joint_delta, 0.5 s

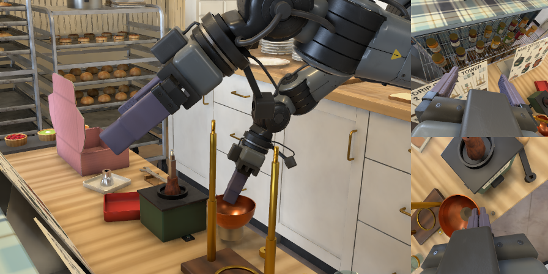R joints -42 3 14 99 -22 -30 21, 211 -311 85, 44 8 -89, -16 -97 -17, 6. L joints -20 -4 -9 132 1 -63 -10, 453 158 405, 75 -16 -64, -21 -98 0, 94. Torso joints 695. Base. Camera 469 706 564, -18 -93 -31, -98 19 1

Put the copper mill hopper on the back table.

R517503496459503522493520 B500500500
